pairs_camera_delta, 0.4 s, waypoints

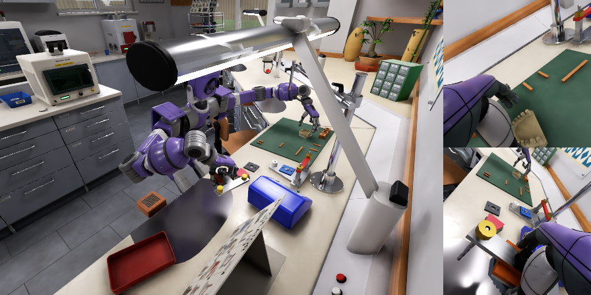R 4 123 834, 3 86 50, 85 -29 44, 59, tips 15 10 124, 25 83 126, 6 86 126, -10 43 56. L 522 -124 1323, -16 89 43, -58 -44 68, 82, tips 15 1 124, 24 -95 126, 6 -95 125, -10 -40 66. Base. Camera 690, -2 -84 -54

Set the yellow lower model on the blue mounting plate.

R: position x=+0 y=-1 z=-1 rotation rx=+0.1 ry=+0.0 rz=+0.0 grip=-15 thumb thumb_x=+4 thumb_y=+38 thumb_z=-9 index index_x=-3 index_y=-20 index_z=-3 middle middle_x=+1 middle_y=-18 middle_z=-3 ring ring_x=+0 ring_y=+0 ring_z=+0 | L: position x=+0 y=+8 z=+3 rotation rx=+0.0 ry=+0.0 rz=-0.3 grip=-6 thumb thumb_x=+0 thumb_y=-4 thumb_z=+0 index index_x=+0 index_y=+3 index_z=+0 middle middle_x=+0 middle_y=+4 middle_z=+0 ring ring_x=+0 ring_y=+0 ring_z=+0 | base forward=+0 left=+0 turn_left=+0.0
